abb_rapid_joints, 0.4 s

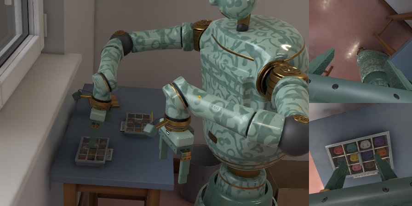R joints 91 29 -93 95 101 -99 121, 547 -134 66, 15 -6 -99, -40 -92 0, 60. L joints 104 61 -86 116 132 -116 94, 455 280 189, -1 0 -100, 0 -100 0, 110. Torso joints 249. Base. Camera 963 1216 868, -39 -82 -42, -92 39 7
T_ROB_R: MoveAbsJ [91.2,29.4,-93.0,94.6,101.2,-99.3,121.3], vmax, fine, tool0;
T_ROB_R: g_MoveTo 59.9;
T_ROB_L: MoveAbsJ [103.6,61.0,-86.3,116.3,132.2,-115.9,93.9], vmax, fine, tool0;
T_ROB_L: g_MoveTo 110.0;
Set_torso [248.7];
Set_base [0.0,0.0,0.0];

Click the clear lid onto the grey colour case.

T_ROB_R: MoveAbsJ [101.4,39.1,-91.1,102.5,120.9,-107.4,121.2], vmax, fine, tool0;
T_ROB_L: MoveAbsJ [103.5,61.0,-86.3,116.2,132.2,-115.8,93.9], vmax, fine, tool0;
Set_base [0.1,0.0,0.0];
